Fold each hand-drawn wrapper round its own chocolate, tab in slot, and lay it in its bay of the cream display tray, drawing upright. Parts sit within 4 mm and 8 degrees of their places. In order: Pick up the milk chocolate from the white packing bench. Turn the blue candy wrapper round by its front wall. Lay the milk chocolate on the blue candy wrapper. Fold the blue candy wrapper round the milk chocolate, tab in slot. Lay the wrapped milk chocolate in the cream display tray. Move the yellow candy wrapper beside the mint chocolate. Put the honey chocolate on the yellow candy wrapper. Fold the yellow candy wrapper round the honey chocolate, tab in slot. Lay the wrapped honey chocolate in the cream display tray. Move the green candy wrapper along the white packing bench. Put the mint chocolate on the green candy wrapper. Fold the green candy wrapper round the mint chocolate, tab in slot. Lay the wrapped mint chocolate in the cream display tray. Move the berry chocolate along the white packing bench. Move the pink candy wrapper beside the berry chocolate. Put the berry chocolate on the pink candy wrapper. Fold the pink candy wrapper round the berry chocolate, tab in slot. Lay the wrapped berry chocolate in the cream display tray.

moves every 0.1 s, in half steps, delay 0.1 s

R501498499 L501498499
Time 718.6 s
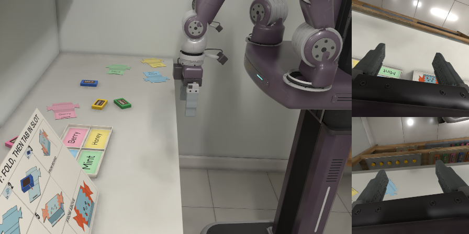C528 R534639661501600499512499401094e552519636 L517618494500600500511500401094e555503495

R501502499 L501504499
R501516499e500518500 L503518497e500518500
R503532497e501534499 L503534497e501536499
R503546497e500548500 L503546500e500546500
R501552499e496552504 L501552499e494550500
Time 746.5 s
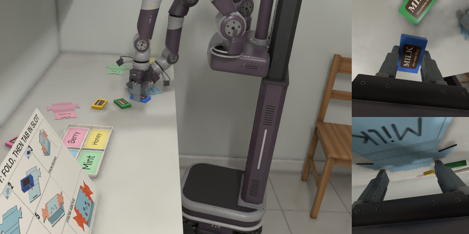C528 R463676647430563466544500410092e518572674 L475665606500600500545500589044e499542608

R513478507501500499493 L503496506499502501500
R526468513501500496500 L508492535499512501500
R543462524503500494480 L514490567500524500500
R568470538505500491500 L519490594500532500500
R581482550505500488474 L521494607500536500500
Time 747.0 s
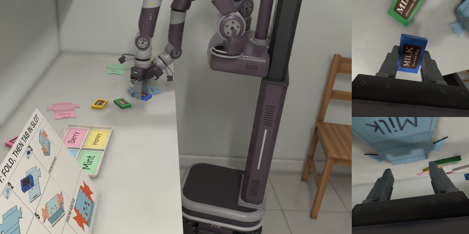C528 R468670650432566467544500410064e520565675 L477665612500600500552500585044e499541613

R582492565504500490500 L523496611500538500500
R571498576503500494473 L523498611501540499500
R560504585e485500554 L522498612503540500500e509504544
R553506587501500499489e477508566 L522500612503538500500e521508574
R538504571500500500500 L521504604501536501500e520512570
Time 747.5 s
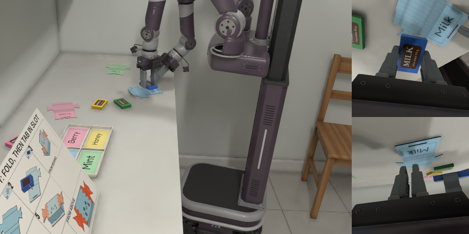C528 R487668667437571469544500410011e522558684 L482664640500600500578500563044e503541633

R526502548 L519510588500530500500e515516560
R515502525 L514524556501520499500e500526544
L508536527503510500500
L502536510
L501526501
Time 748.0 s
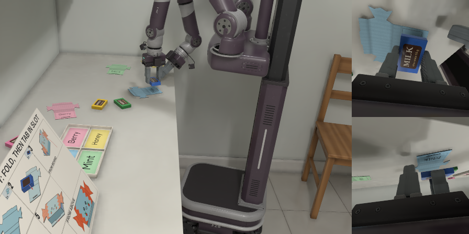C528 R493669678437571469544500410000e519560693 L486668658500600499589500545044e505546647

L501512501
L503504500
hold
hold
hold
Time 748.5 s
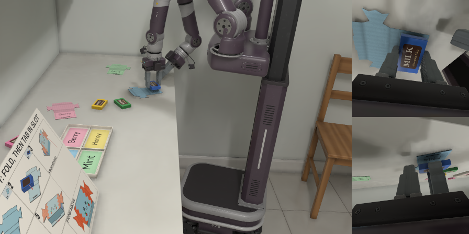C528 R493669678437571469544500410000e519560693 L486673659500600500590500544044e504550648

hold
L501498499
hold
hold
L501498499
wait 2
L501506499
L498512496500498500500
L498514496
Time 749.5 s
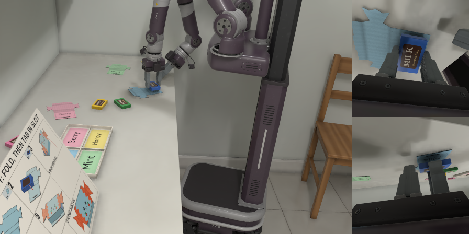C528 R493669678437571469544500410000e519560693 L486674658500600500590500544044e503550647

L499512499
L501510501
L503506500500500500516
hold
hold
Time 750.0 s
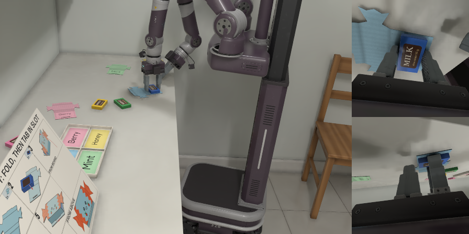C528 R493669678437571469544500410000e519560693 L485677658500600500589500545060e502553648

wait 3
L500496500
L500482500
R501498499 L493468496
R498498490 L467468483
R495500479 L436480466
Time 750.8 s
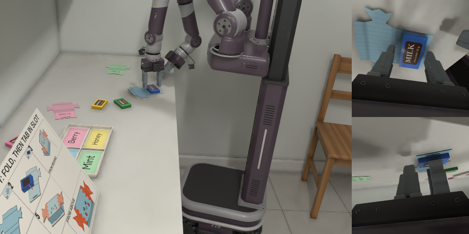C528 R493669678437571469544500410000e519560693 L484673657500600500589500545060e503550647

R490500464 L412490454
R485500451 L402496447
R485500443 L397498446499502501500
R486500441 L403500449
R488502448 L422510458
